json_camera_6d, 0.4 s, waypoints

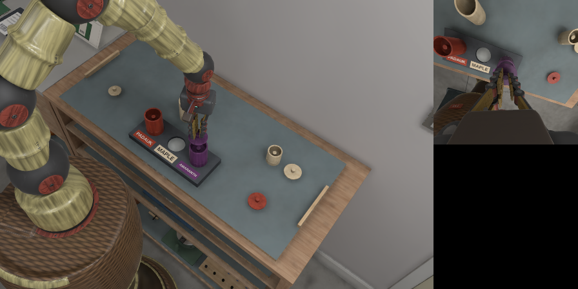R -57 -41 1268, -3 56 83, 96 25 -13, 11. Base. Camera 1232, 3 -56 -83
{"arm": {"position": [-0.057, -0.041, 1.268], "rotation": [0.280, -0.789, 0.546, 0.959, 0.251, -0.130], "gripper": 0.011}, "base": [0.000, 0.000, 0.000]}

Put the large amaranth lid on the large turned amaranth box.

{"arm": {"position": [-0.057, -0.031, 1.282], "rotation": [0.281, -0.790, 0.546, 0.959, 0.247, -0.136], "gripper": 0.000}, "base": [0.000, 0.000, 0.000]}
